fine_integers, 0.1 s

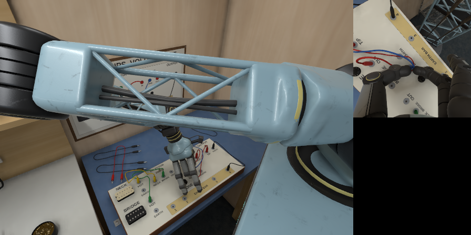R 393 -128 74, -48 -8 -88, -41 90 14, 3, tips 0 -14 158, 30 95 176, 0 12 162, -30 95 176. Base. Camera 182 341 724, 44 -68 -59, -84 -55 2
39337,-12847,7360,6004,-25709,-481,263,0,-1419,15814,3034,9528,17583,0,1174,16151,-3034,9452,17605,0,0,0

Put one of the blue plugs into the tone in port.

39114,-12730,6022,5999,-25696,-504,0,0,425,14612,3034,9486,17602,0,-1960,13847,-3034,9405,17584,-4,0,0
